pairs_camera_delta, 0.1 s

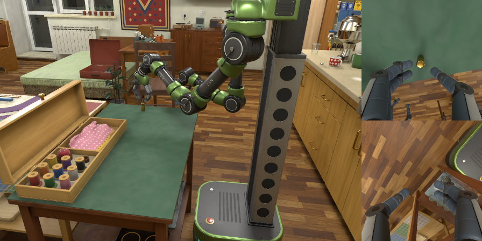R -7 -102 1808, -2 91 42, 56 36 -75, 50, tips 0 -34 146, 12 32 147, -12 33 147. L -218 -126 1547, -1 91 42, -89 -20 42, 36, tips 0 27 145, 12 -26 146, -12 -26 147. Base. Camera 1371, 1 -91 -42

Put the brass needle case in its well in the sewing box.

R: rotation rx=+0.1 ry=+0.0 rz=+0.0 grip=+1 thumb thumb_x=+0 thumb_y=+0 thumb_z=+0 index index_x=+0 index_y=+0 index_z=+0 middle middle_x=+0 middle_y=+0 middle_z=+0 | L: position x=+0 y=+14 z=+5 grip=-5 thumb thumb_x=+0 thumb_y=-4 thumb_z=-1 index index_x=+0 index_y=+3 index_z=-1 middle middle_x=+0 middle_y=+3 middle_z=-1 | base forward=+0 left=+0 turn_left=+0.0
